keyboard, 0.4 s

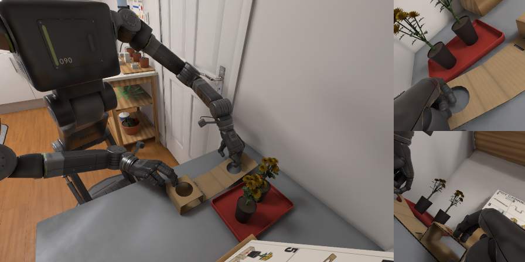R -60 521 409, 71 62 -33, 57 -78 -25, 36, tips 15 21 124, 24 72 125, 6 73 125, -10 41 66, -21 39 60. L 162 535 543, 0 100 1, -56 0 83, 29, tips 16 -16 107, 16 -78 107, 6 -44 74, -10 -41 65, -22 -40 59. Base. Camera 1339, 4 58 81, 100 -6 0

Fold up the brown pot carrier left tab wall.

R> x15 middle 1 0 -1 L> d3 r45 w3 ring 0 1 1 little 1 1 1
